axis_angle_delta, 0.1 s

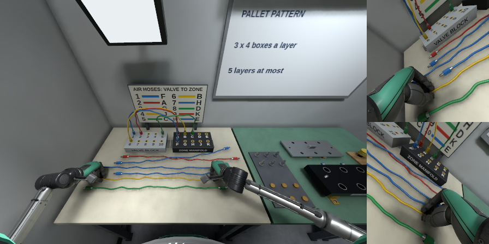R 372 -151 16, -1 3 -100, 100 5 -1, 2, tips 15 34 126, 25 51 126, 7 52 126, -10 40 66, -22 39 60. L 368 402 16, -1 -3 -100, -100 0 1, 2, tips 15 -34 126, 25 -51 126, 7 -52 126, -10 -40 66, -21 -39 59. Base. Head 0 40. Camera 89 0 616, 76 0 -65, 0 -100 0

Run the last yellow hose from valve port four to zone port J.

right position: -0.2 -0.1 -0.5; rotation: -0.18 0.96 -0.20 0.4; gripper: 0.0; thumb: 0.1 1.4 -0.4; index: -0.3 -0.6 -0.2; middle: -0.1 -0.4 -0.2; ring: 0.0 0.0 -0.1; little: 0.1 0.1 -0.1
left position: -0.1 0.0 -0.3; rotation: -0.38 0.92 0.08 0.5; gripper: 0.0; thumb: 0.0 -1.1 -0.2; index: -0.2 0.4 -0.1; middle: 0.0 0.2 -0.1; ring: 0.0 0.0 0.0; little: 0.0 0.0 0.0
base: 0.0 0.0 0.0
